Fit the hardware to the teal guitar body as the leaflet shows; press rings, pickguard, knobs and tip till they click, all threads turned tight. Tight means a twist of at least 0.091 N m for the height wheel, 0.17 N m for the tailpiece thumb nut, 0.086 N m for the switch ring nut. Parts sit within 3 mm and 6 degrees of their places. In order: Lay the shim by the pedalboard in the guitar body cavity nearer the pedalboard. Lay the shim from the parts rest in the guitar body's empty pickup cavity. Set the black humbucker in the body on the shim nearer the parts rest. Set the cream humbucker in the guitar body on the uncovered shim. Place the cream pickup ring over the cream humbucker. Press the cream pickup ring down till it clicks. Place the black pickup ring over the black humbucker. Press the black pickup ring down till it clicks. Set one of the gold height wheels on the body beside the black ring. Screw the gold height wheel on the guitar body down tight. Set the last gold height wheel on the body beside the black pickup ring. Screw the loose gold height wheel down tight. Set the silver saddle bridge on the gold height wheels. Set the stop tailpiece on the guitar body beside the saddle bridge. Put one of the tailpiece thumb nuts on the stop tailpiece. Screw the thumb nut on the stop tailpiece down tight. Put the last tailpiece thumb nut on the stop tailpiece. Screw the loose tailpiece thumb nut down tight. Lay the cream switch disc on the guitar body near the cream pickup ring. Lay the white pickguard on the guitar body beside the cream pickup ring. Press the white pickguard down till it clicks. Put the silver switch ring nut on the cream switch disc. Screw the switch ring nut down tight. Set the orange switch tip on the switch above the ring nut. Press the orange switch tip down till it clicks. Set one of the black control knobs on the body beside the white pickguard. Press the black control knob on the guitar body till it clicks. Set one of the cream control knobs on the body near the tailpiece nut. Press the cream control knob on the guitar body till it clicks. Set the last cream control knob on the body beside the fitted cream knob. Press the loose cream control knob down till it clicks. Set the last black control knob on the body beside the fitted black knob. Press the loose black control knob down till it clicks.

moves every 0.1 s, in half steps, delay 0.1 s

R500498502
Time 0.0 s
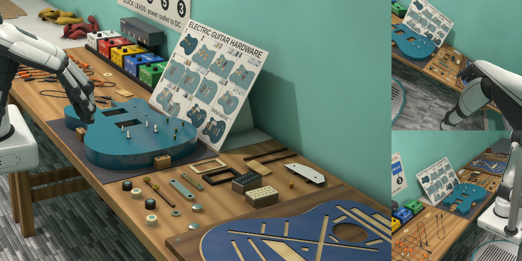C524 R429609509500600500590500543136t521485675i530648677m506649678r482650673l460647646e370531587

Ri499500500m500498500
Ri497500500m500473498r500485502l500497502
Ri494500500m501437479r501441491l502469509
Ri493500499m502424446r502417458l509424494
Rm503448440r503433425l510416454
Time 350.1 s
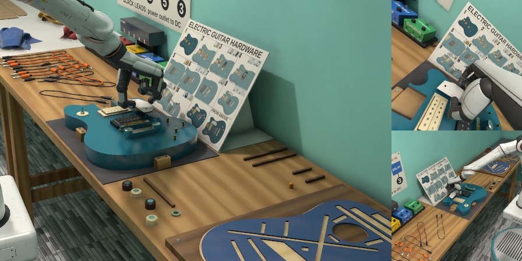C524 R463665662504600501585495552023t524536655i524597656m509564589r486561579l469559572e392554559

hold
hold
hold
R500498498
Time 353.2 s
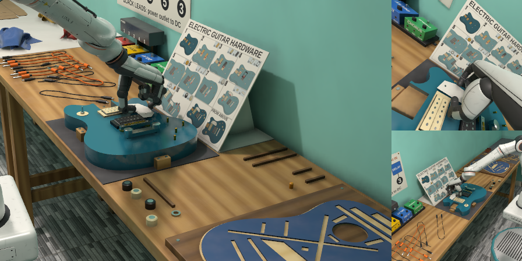C524 R463668661502600503585497552022t524537654i524597657m509564589r486561579l469559572e392554559

R500498500
hold
hold
R498498498
hold
hold
R501498496
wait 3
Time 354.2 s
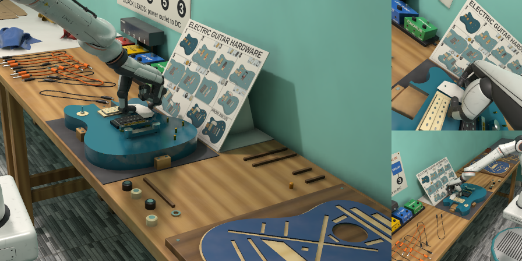C524 R463668661502600503585496552022t524537654i524597657m509564589r486561579l469559572e392554559

Rt500512496i502487495m500499502r500499502l501500502
R500500498
Rt500504499i501496499m500501500r499500500l500500501
Rt500499500i500501500m500501498r500501498l500500499
Rt500498500i500502500
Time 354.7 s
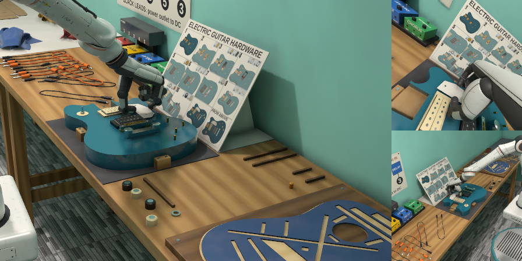C524 R463669661502600503585496552022t524537655i524597657m509564590r486561580l469559573e392554559

Rt499497500i499503500l500500499
hold
Rt500498500i500502500m500499502r500499501l501499501
Ri500501500m500499508r500499502l502497504
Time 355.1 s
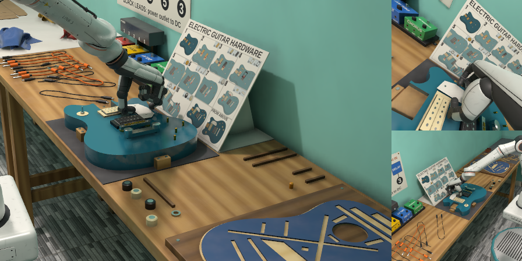C524 R463669661502600503585496552027t523534655i523600657m509564590r486561580l468559572e392554559

Rt500499500m500497510r500497509l501498507
Rm500499510r500497507
R498496498m500500508r500496506l500499503
R498490498r500498504l500500502
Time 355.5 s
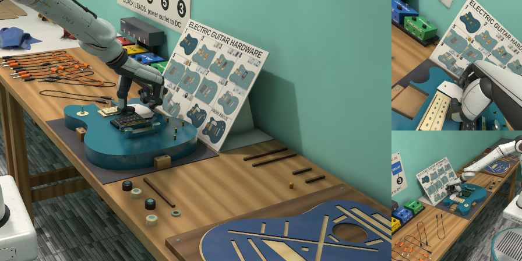C524 R463669661502600503585497552027t523533655i523600657m509562602r486557588l469556579e392554559

R498486498m500500503r500500503l501500502
R501490496498500500500r500500502l501500502
R503496494496500497500r500501502l500500502
R503500494r500501502l500500503
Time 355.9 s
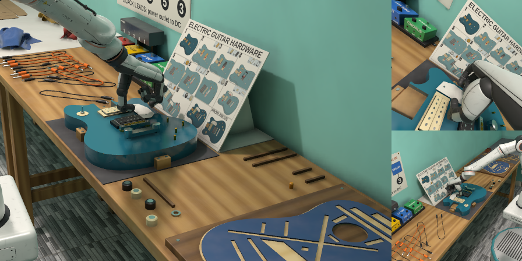C524 R463667661503600502585496552027t523533655i523600657m509562605r486556592l470556581e392554559

hold
Rr499501501l501500502
Rt500505500i500497500
Rt501510500i501491500
Rt500502500i500499500
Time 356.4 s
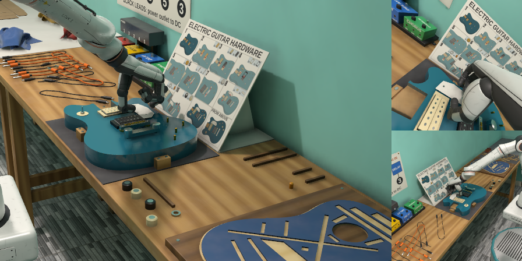C524 R463667660503600502585496552023t523536655i524599657m509562605r486557594l470556584e392554559

Rt501506498i501495497m500500498r500500498l500500499
Rt500498500i500497500m500500501r501500500l500499500
Rt500502501m500500501r500500501
Rt500502501i500497501r500500501
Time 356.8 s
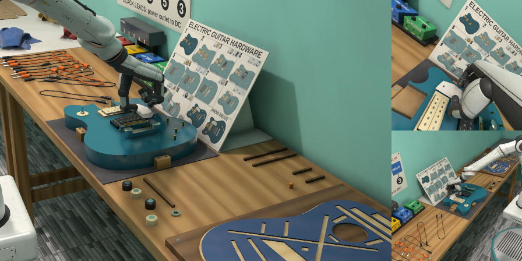C524 R463667660503600502585496552016t524540654i524593656m509561605r486557593l470555584e392554559

Rt500504500i500496500
Rt500503500
Rt501503498i501495498m500500499r500500499
Rt501512495i502487494m500500496r500500496l501501497
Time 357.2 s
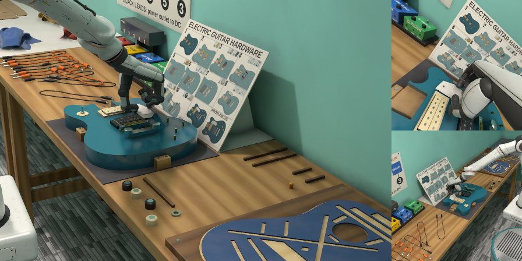C524 R463667660503600502585496552011t524543655i525589657m509561605r486557594l470555584e392554559

Rt500498500i500499500m500501500r500500501l501500500
Rt500504499i500496499m500500499r500500499l500500499
Rt500495503i499507503m500500503r500500502l500500502
Rt500498502
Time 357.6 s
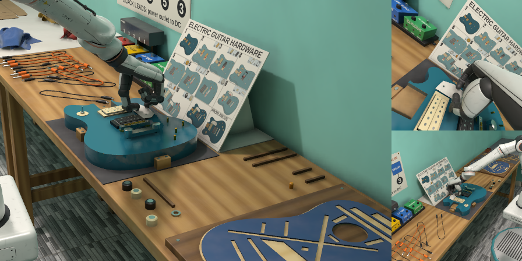C524 R463667660503600502585496552003t525548653i526583654m509562603r486557592l470555583e392554559

hold
hold
hold
R500504498
R500510498
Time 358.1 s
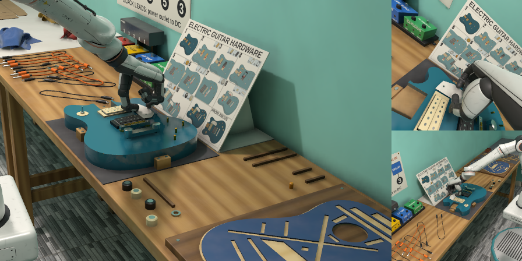C524 R463667660503600502585496552009t525545655i525589656m509561606r486557594l470556585e392554559

R499512496
R499514496
R499520496i500499501
R501526496t500499501
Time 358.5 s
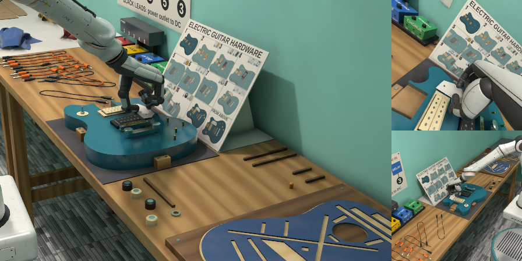C524 R463668661503600502585496552009t524545654i525589656m509561606r486557594l470556585e392554560

R501528496i499499501
R499534496t500500502
R499538496t500502501i500499500m500500499
R499542496t501506500i501496499m500500496r500501496l500500497
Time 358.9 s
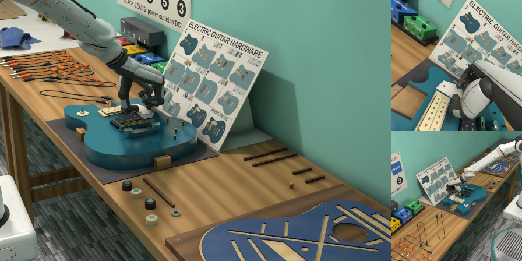C524 R464669661503600503585495552009t524544652i525588655m509561606r486557594l470556585e393554560

R499544496t501510499i501491498m500499495r500500496l501500496
Rt502515497i502487496m500500495r500500496l501501496
Rt503514498i502489497m500500495r500500496l501501496
Rt502506501i501494500m500500495r500500496
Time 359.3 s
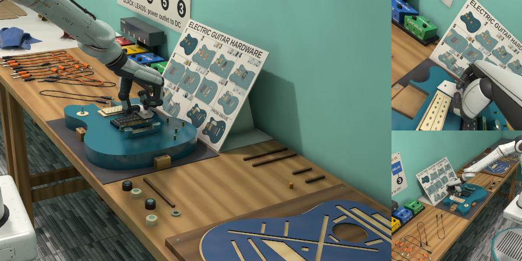C524 R464670661504600503585495552000t524555648i527580650m509561599r486557589l470556580e393554561

R495534491t500498504i499500503m500500496r500501496l501501497
Rt500494505i499503505m500500496r500501496l500501497
R494532491t500493505i499504505m500500497
R494522491t500491506i499505506m500500501r499500501l501499501
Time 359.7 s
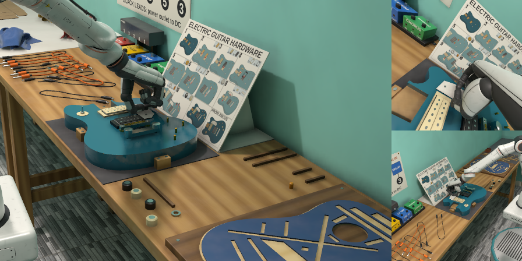C524 R464670661504600504585494552000t525559647i527578650m509561594r486558584l470558576e393554561

R494510491t499488506i498508506m500500507r500498504l501497504
R495496491t499488506i498509506r500499509l501498508
R499482492t499490506l500499507
R504474489498508502500t499490505i498508504m499500503r499501505
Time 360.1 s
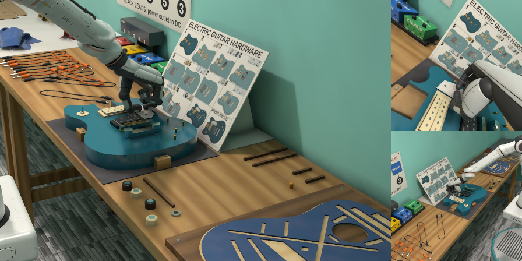C524 R463669660503600502585496552002t525549653i526585655m509561600r486557591l470555582e392554559

R508470479500520500500t500495501i499504501m499500503
R519468449500538500500t500498500i500501500m500500503r500500501
R531470414500554500500t500501499m500500503
R538476391500564500500m500501503
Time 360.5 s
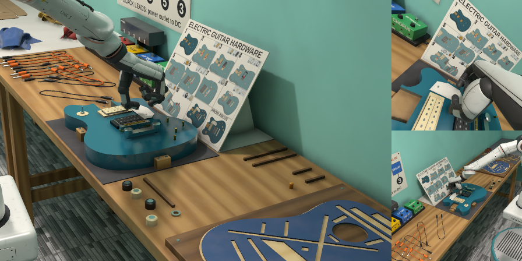C524 R467663653503600502594496533011t524543655i525590657m509561603r486557594l470555585e390552554

R535486382498568498500
R532492378496572497500
R530496375496574499500
R528498375496574499500
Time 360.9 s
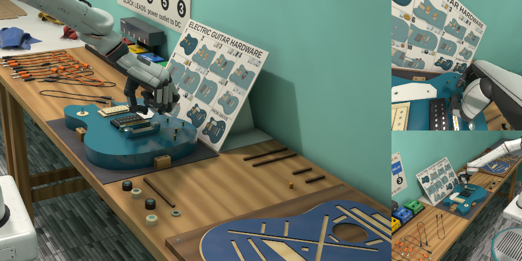C524 R474660628504600501598496483010t524544654i525590657m509562605r486557594l470555585e388551550

R526498375496576499500
R522500374496578499500
R522502376496576501500
R522504376496576501500
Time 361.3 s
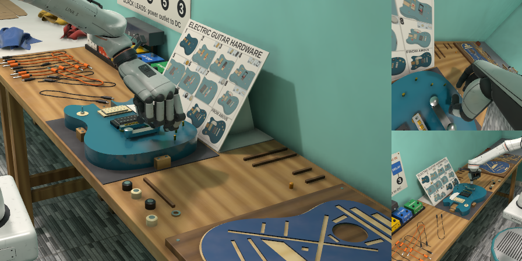C524 R480659601504600498574496433010t524544654i525590657m509562605r486557594l470555585e391551549

R520506374494578501500
R520508376494576501500
R520510374496576501500
R520514374496572501500
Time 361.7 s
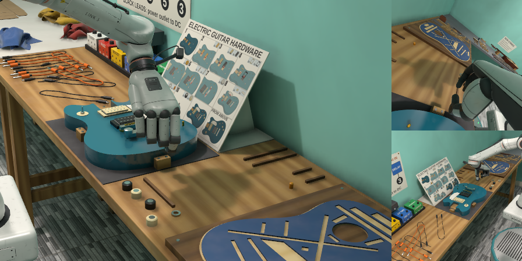C524 R484661575502600496527496404010t524544654i525590657m509562605r486557594l470555585e398553550

R518520375496572501500
R516530385496568501500
R515538395496562501500
R512546423496550501500
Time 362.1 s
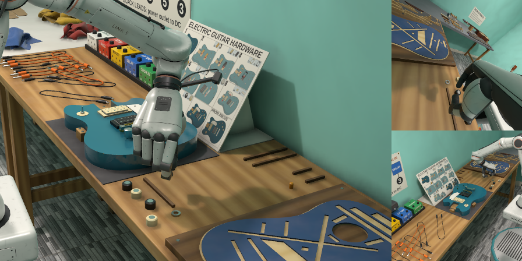C524 R488666550498600495475495403010t524544654i525590657m509562605r486557594l470555585e411556548

R507548450496536499500
R502540476498522500500
R500526490498512500500
R500510498
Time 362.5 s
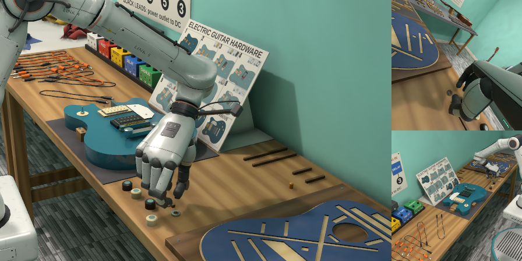C524 R489675540496600494453493412010t524544654i525590657m509562605r486557594l470555585e419560548

hold
hold
hold
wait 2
R498500500
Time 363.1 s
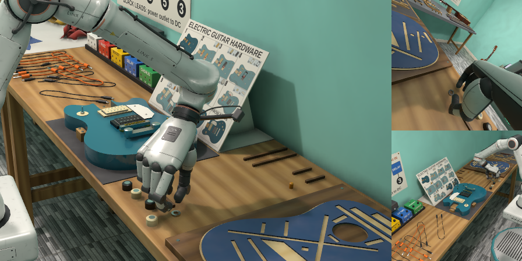C524 R489676541497600494452493412010t524544654i525590657m509562605r486557594l470555585e419561548

hold
hold
R498498500
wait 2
R499502496
R501506494
R503510494
R503510496
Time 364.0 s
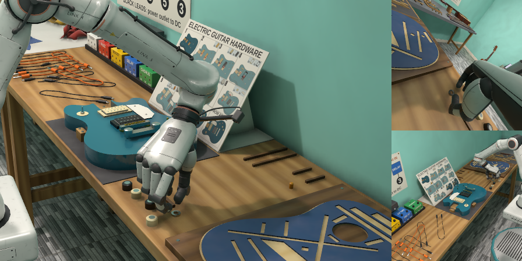C524 R490677540497600494452493412010t524544654i525590657m509562605r486557594l470555585e420561548

R503508496
R505508497
R505508497
R503510496
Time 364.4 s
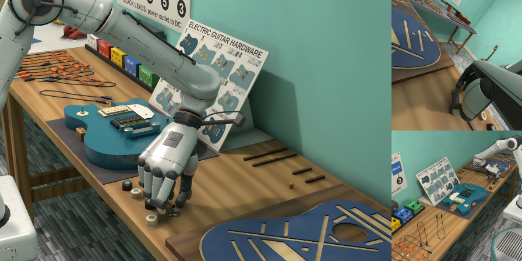C524 R491679539497600494452493412010t524544654i525590657m509562605r486557594l470555585e422562549

R501510496
R498510498
R498498500
hold
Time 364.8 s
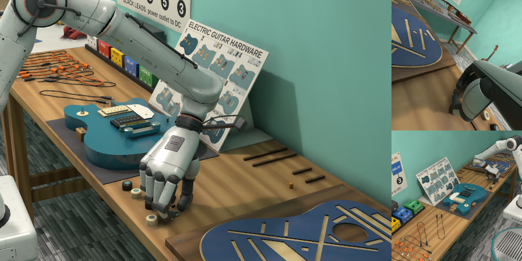C524 R491681539497600494452493412010t524544654i525590657m509562605r486557594l470555585e423562549

hold
hold
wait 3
R500498498502500500500
R501496496t500502501i500497500
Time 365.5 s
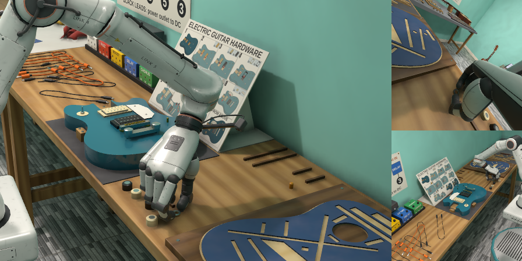C524 R491680539496600494452493412010t524544654i525590657m509562605r486557594l470555585e423562548

Rt500504500i500495500
Ri500495500
Rt500504500i500494500
Ri501494500
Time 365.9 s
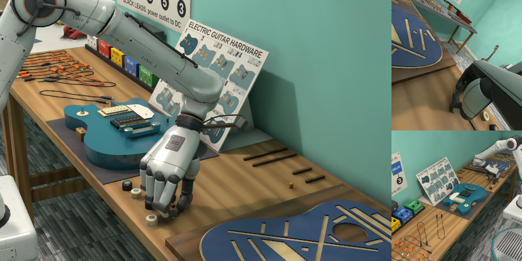C524 R491680539496600494452493412004t524548655i525585657m509562605r486557594l470555585e422562548

Rt500503500i501494499
Rt500499499i500498498
Rt501502498i501496497m500500498r500500498l500501498
Rt501504497i501495497m500499495r500500496l501501496
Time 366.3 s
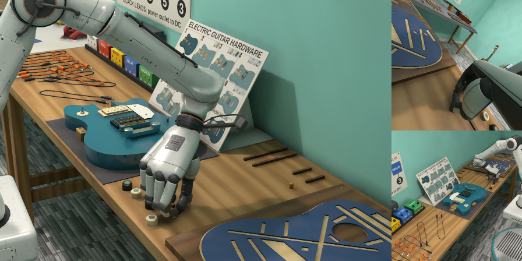C524 R491680539496600494452493412003t524547655i526582657m509562605r486557593l470555584e422562548

Ri501496498r500500496
Rt500505498i500495498m500500495r500500496l501501496
Rm500500495r500500496l501501496
Rm500500496r500500496
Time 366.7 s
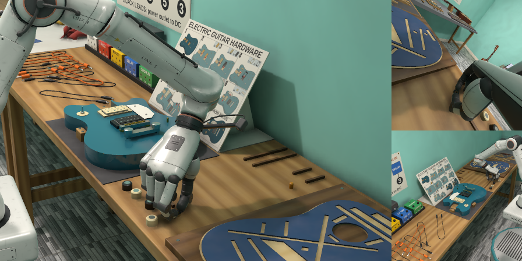C524 R491680539496600494452493412003t524548655i525582657m509561598r486557588l470557579e422562548

R498498500i501495498m500500496r500501496l500501497
R498494500m500500496r500501496l500501497
R498488500m500500496r499501496l500501497
R498482500m500501496r499501497l500501497
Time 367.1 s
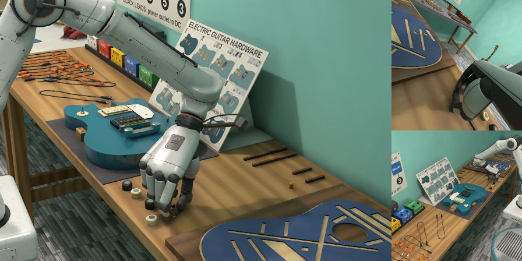C524 R491679539496600494452493412003t524548655i526582657m509561593r486558583l470558575e422562548

R498478500
R498472502500496500500m500502498r500502498l500501498
R494462509500490500500
R478448533500480500500
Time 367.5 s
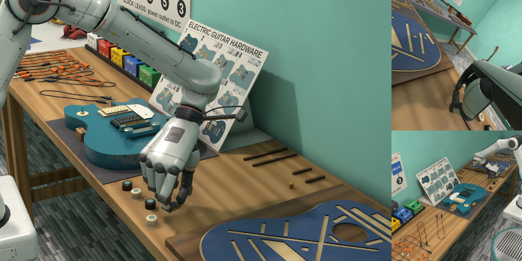C524 R491673540497600494455494411004t524548655i526582657m509563589r486560580l469559572e418560548

R461438558500468500500t501505498r499502499
R447446582500460500500
R438462595500458500500
R435476600500458500500
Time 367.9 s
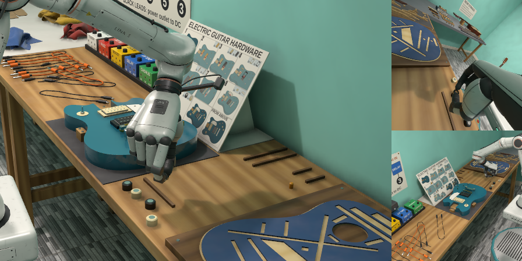C524 R481662556499600494481493402004t525548655i526582657m509563589r485561579l469560572e403554548

R433482602500456500500
R435488600500454502500
R436492600502454502500
R438494599504456503500
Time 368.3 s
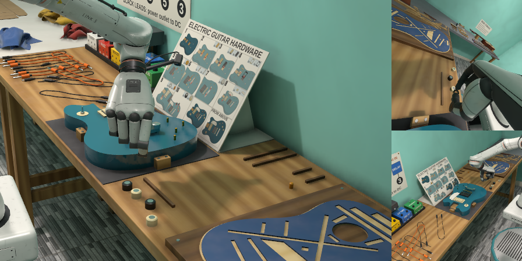C524 R467659578502600492515492401004t525548655i526582657m509563589r485561579l469560572e392551549

R436494598504454503500
R435496602502452502500
R435498604502452500500
R435498602504452501500
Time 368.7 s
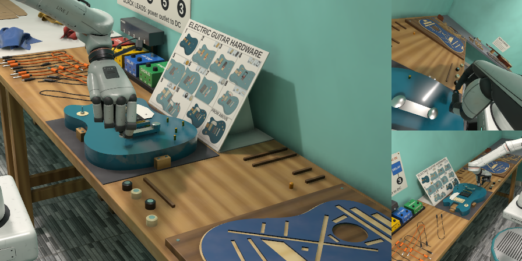C524 R453658599504600492548491413004t525548655i526582657m509563589r485561579l469560572e387551550

R433498604504452503500
R433500604504452503500
R435502602504454503500
R435500602504456503500
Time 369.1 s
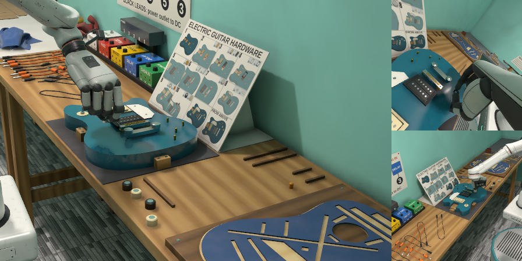C524 R439658622506600494575492435004t525548655i526582657m509563589r485561579l469560572e383551554

R435502604504456503500
R440504599504458503500
R446504588504462503500
R455504573504468503500
